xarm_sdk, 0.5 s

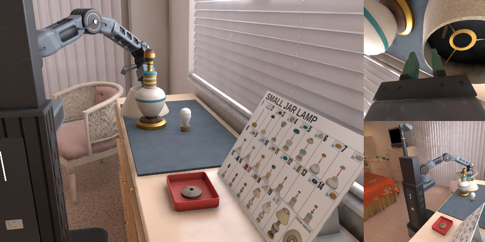R 406 -451 138, -43 -15 -89, 84 31 -45, 29. Base. Camera -1107 -350 498, 93 -16 -33, -17 -99 0
arm.set_servo_cartesian([405.7, -450.6, 138.0, -153.0, -0.3, 110.0])
arm.set_gripper_position(259)
base.move(0.0, 0.0, 0.0)

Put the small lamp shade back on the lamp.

arm.set_servo_cartesian([390.1, -457.2, 105.5, -153.0, -0.3, 110.0])
base.move(-0.1, 0.0, 0.0)
